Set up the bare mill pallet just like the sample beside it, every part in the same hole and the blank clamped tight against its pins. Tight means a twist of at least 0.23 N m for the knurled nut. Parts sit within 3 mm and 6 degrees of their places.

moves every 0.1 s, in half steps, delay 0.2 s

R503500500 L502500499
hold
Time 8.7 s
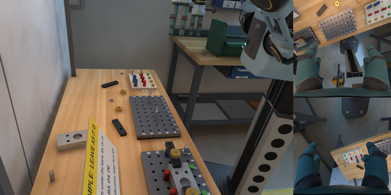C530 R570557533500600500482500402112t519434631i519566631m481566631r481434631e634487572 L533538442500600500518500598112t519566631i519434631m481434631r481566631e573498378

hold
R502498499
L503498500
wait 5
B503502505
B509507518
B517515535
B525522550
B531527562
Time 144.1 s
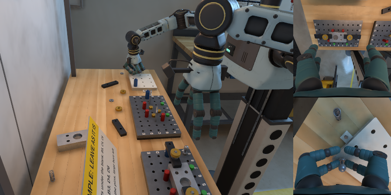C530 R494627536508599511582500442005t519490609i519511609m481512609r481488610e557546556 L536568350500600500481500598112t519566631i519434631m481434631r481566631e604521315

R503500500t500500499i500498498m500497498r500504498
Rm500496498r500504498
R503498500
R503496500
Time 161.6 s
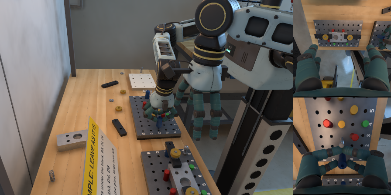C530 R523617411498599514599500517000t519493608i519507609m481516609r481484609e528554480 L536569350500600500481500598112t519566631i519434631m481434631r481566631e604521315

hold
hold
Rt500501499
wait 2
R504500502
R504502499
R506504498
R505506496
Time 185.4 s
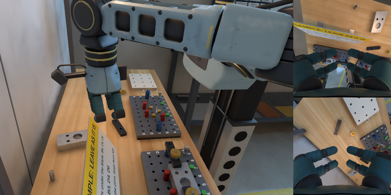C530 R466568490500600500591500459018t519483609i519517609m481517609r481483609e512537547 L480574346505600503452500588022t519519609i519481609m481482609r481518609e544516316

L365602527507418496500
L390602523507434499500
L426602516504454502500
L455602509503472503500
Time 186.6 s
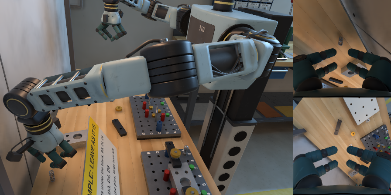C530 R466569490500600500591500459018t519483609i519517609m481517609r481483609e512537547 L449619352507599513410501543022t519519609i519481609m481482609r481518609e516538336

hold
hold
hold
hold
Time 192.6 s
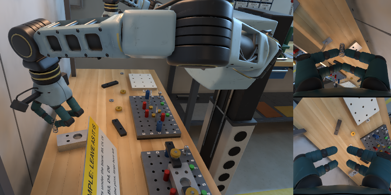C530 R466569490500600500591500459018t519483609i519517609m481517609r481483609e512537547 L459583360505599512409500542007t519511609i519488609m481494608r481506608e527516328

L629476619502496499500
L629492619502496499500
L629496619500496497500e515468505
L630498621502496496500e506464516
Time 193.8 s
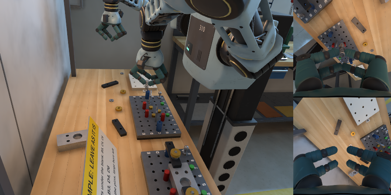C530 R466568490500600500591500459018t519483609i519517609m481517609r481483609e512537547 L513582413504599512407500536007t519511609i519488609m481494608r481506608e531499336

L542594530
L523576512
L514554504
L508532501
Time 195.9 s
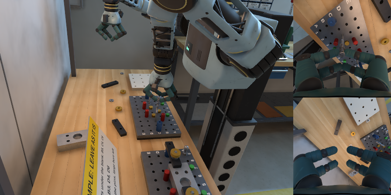C530 R466569491500600500591500459018t519483609i519517609m481517609r481483609e512537547 L524604423505599513406501535007t519511609i519488609m481494608r481506608e518500357

hold
hold
hold
L502500499
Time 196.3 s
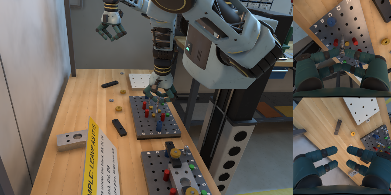C530 R466569491500600500591500459018t519483609i519517609m481517609r481483609e512537547 L524604423505599513406500535007t519511609i519488609m481494608r481506608e517501358

hold
hold
hold
L502504499
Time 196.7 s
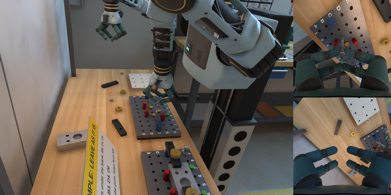C530 R466569491500600500591500459018t519483609i519517609m481517609r481483609e512537547 L524605423505599513406500535007t519511609i519488609m481494608r481506608e517501358

L502512499
L503526497
L504540499
L504554499e480518538
L504562499e478524542
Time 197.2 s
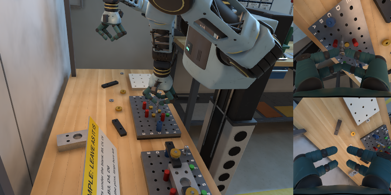C530 R466569491500600500591500459018t519483609i519517609m481517609r481483609e512537547 L524607423505599513406500535007t519511609i519488609m481494608r481506608e517501358

L503564497
L503558497
L503544497
L502530499t500497498i500505497m500503498r500497498
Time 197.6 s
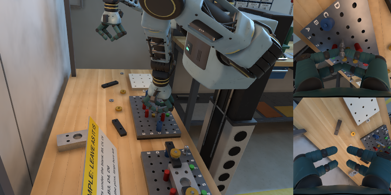C530 R466569491500600500591500459018t519483609i519517609m481517609r481483609e512537547 L524617423506599513406501535007t519511609i519488609m481494608r481506608e513506366

L502516499t500499499i500502499m500501499r500499499
L502508499t500501500i500499500m500499500r500501500
L503504497t500503500i500497500m500497500r500503500
Lt500505500i500495500m500495500r500505500
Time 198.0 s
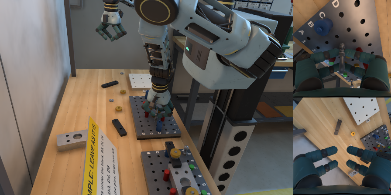C530 R466569491500600500591500459018t519483609i519517609m481517609r481483609e512537547 L524621423506599513406501535009t519512609i519487609m481493608r481507608e511509368

Lt500506500i500494500m500491501r500509501
Lt500503500i500497500
Li500500499m500494501
Li500501500
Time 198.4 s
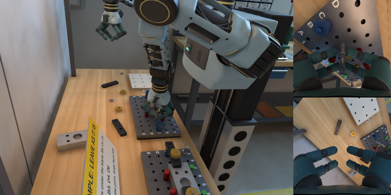C530 R466569491500600500591500459018t519483609i519517609m481517609r481483609e512537547 L524622423505599513406500535020t519518609i519482609m481486609r481514609e511509368

L503498500
L503488500i500501500r500501500
L503472500
L502444499
L500420497500498500500
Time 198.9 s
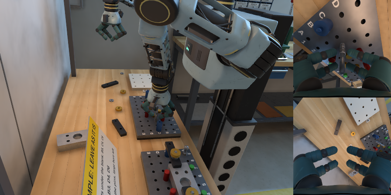C530 R466569491500600500591500459018t519483609i519517609m481517609r481483609e512537547 L524621423505599513406500535019t519518609i519483609m481483609r481516609e511508368

L488406492498488501500
L472408482497472500500t500506500i500494500m500494500r500506500
L439428466497446500500t500516508i500483508m500483508r500517508
L406452449494418500500t500523518i500479517m500479517r500521517
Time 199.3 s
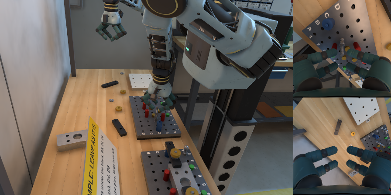C530 R466569491500600500591500459018t519483609i519517609m481517609r481483609e512537547 L523609423504599513405500532019t519518609i519483609m481483609r481517609e517501359

L376474435494394500500e527484458
L358488427492378499500i500490510m500490510r500510510
L349494422492370499500t500503503i500494505m500494505r500506505
L344496420492366497500m500496502e492526481
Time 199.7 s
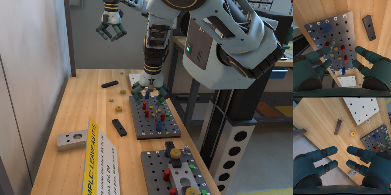C530 R466569491500600500591500459018t519483609i519517609m481517609r481483609e512537547 L508602415500599512401501490062t519540626i519463624m481463624r481537624e522498351

L342498420492364497500e479560463
L342502417493364495500e469580464
L341512413493362495500e462588477
L342526414495362494500e456594498
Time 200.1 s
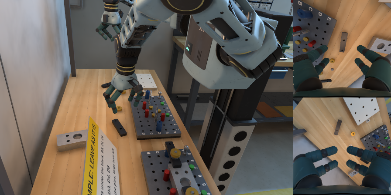C530 R466569491500600500591500459018t519483609i519517609m481517609r481483609e512537547 L484601404496600506431502427068t519542627i519458627m481458627r481542627e519505347

L346550416495366494500e450604519
L354572422496372495500
L377588434497392497500
L406592449499416498500
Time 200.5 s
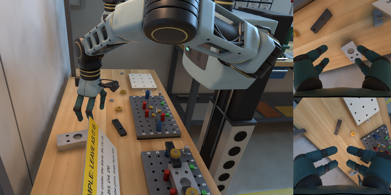C530 R466569491500600500591500459018t519483609i519517609m481517609r481483609e512537547 L459605391499600501497501400068t519542627i519458628m481458627r481542628e512520348

L442578466498446501500
L470558481
L489534491
L499518496500496503500
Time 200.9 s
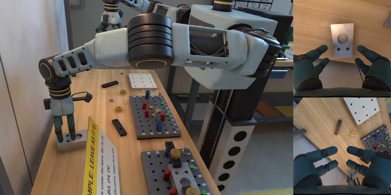C530 R466569491500600500591500459018t519483609i519517609m481517609r481483609e512537547 L444618383502600500540500408068t519542627i519458628m481458627r481542628e507533355

L502506499500498503500
hold
hold
hold
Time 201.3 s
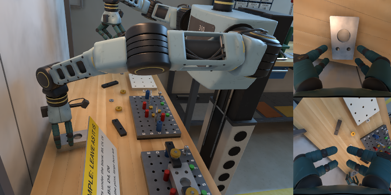C530 R466569491500600500591500459018t519483609i519517609m481517609r481483609e512537547 L443622383501600500543500410068t519542627i519458628m481458627r481542628e507534356

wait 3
L505504496500502500500
L503512495500504500500
L505522493500506500500
Re496500498 L503530495e500534500
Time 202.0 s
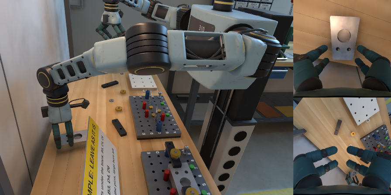C530 R466569491500600500591500459018t519483609i519517609m481517609r481483609e512537547 L443622383500600500543500410068t519542627i519458628m481458627r481542628e507535355

L505530496
L503526497
hold
hold
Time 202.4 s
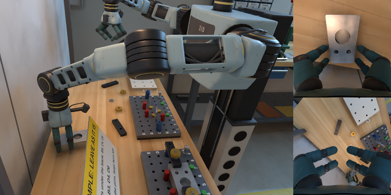C530 R466569491500600500591500459018t519483609i519517609m481517609r481483609e512537547 L443627382501600500541500409068t519542627i519458628m481458627r481542628e507539355

hold
Lt500497495i500505492m500505492r500495492
Lt500495491
Lt500495492i500505492m500505492r500495492
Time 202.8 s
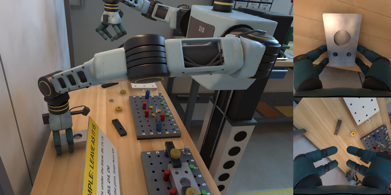C530 R466569491500600500591500459018t519483609i519517609m481517609r481483609e512537547 L443628382500600500541500409067t519542627i519458627m481458627r481542627e507540355

Lt500494493i500505493m500506493r500495493
Lt500493494i500506494m500507494r500494494
Lt500497498i500501500m500501500r500499500
Lt500494500i500510499m500510499r500490499
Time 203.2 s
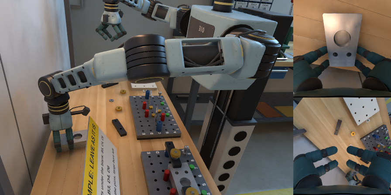C530 R466569491500600500591500459018t519483609i519517609m481517609r481483609e512537547 L443628382500600500541500409056t519536619i519464619m481464619r481536619e507540355

Lt500487497i500522494m500522494r500479494
Lt500481493i500530487m500530487r500471488
L503496497i500529488
L503490497t500482493m500528488
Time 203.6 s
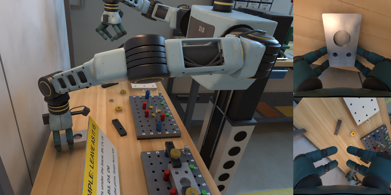C530 R466569491500600500591500459018t519483609i519517609m481517609r481483609e512537547 L443628382500600500541500409052t518534618i519466619m481466618r481534618e507540355

L503478497
L503464500
L503456500
L503454500
L504466499
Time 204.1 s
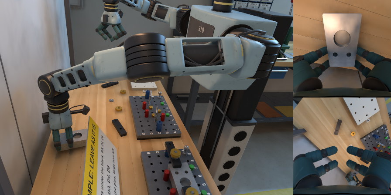C530 R466569491500600500591500459018t519483609i519517609m481517609r481483609e512537547 L443625382500600500541500409051t519534617i519466619m481466618r481534618e508537354

hold
hold
hold
hold
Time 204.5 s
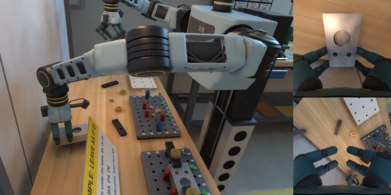C530 R466569491500600500591500459018t519483609i519517609m481517609r481483609e512537547 L443621382500600500541500409051t519534617i519466619m481466618r481534618e508535354

L514484507502506499500
L528470518502516499500
L554446538502534499500
L578422560502552499500
L602402579502568499500
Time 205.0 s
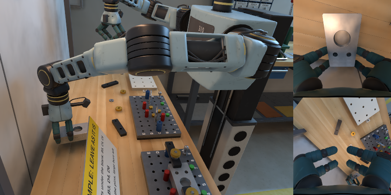C530 R466569491500600500591500459018t519483609i519517609m481517609r481483609e512537547 L445619384500600500537500407051t519534617i519466619m481466618r481534618e509531352

L619394593502578499500
L630404599500586497500
L634420601500588497500
L635446603500590497500
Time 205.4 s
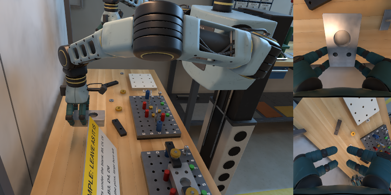C530 R466569491500600500591500459018t519483609i519517609m481517609r481483609e512537547 L460605396500600500503500400051t519534617i519466619m481466618r481534618e513519347

L635468603500590497500
L635486603500590497500
L635494603500590497500
L635496603500590497500
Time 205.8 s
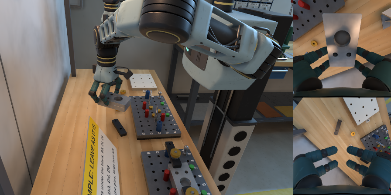C530 R466569491500600500591500459018t519483609i519517609m481517609r481483609e512537547 L480597412500600500456500410051t519534617i519466619m481466618r481534618e514513350

L635498603502590499500
L634500601502588499500
L629508598502584499500e480502594
L611524584500574497500
